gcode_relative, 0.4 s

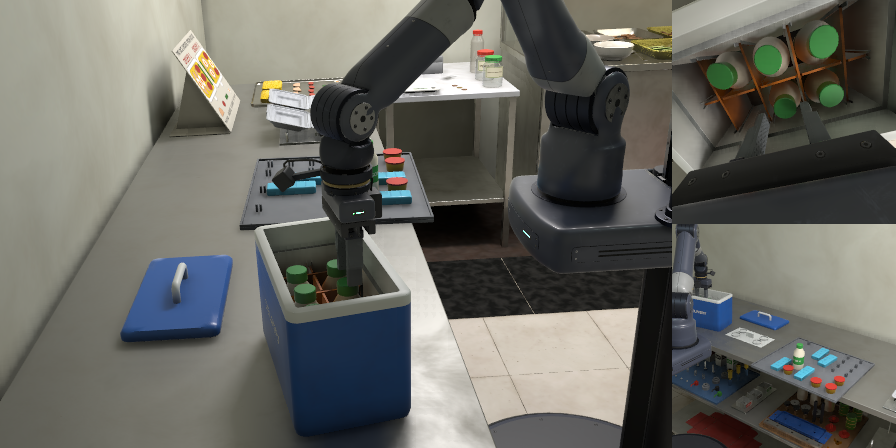R 494 298 165, 1 0 -100, 20 -98 0, 44. Base. Camera 541 1224 629, -3 -92 -39, -100 5 -4

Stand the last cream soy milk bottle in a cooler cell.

G91 G1 X-3.9 Y-35.0 Z48.8 A-0.1 B0.4 C-6.8 S43.5
